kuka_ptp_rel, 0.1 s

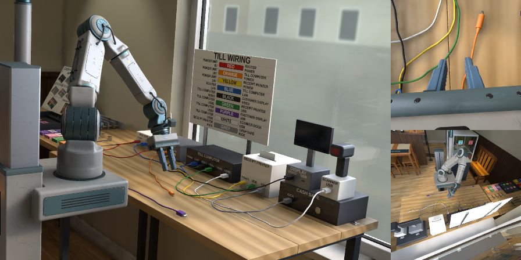R joints -63 38 -54 132 6 29 96, 416 4 892, 3 -46 -88, -100 -6 -1, 28. Torso joints 520. Base. Camera -694 -1531 1410, 61 77 -19, 79 -61 7

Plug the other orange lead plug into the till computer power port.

PTP_REL {A1 2.05, A2 0.41, A3 0.07, A4 1.23, A5 0.85, A6 -0.98, A7 -0.10}
